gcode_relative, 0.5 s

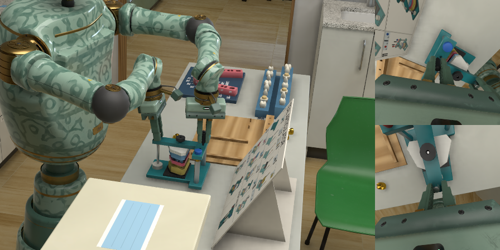R 357 -1 129, 17 3 -98, 20 -98 0, 19. L 499 7 148, 0 0 -100, -90 -44 0, 10. Base. Camera 1062 -1510 974, -34 83 -44, 92 39 4

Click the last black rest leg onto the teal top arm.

T2 G91 G1 X-3.7 Y-2.8 Z-3.7 A0.0 B0.0 C0.0 S0.4
